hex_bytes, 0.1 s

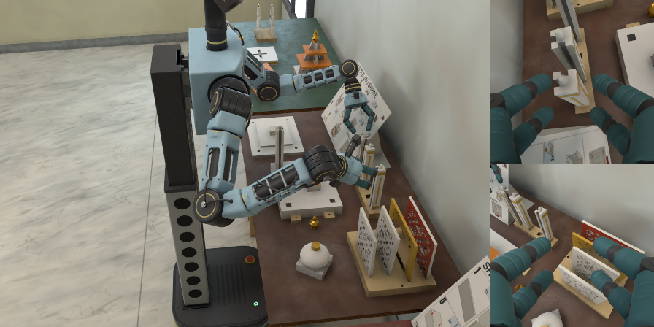R 291 831 1014, 62 57 54, 65 0 -76, 38, tips 19 -27 131, 19 27 131, -19 27 131, -19 -27 131. L 392 999 1469, 16 74 -65, -98 22 1, 37, tips 19 26 131, 19 -27 131, -19 -27 131, -19 26 131. Base. Camera 1198, -2 62 79, 100 3 0

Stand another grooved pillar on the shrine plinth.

800800800800800800AA08008008008008008008008008008008008008417E08537DF89E76CABC800800800800800800800800800800800800800800800
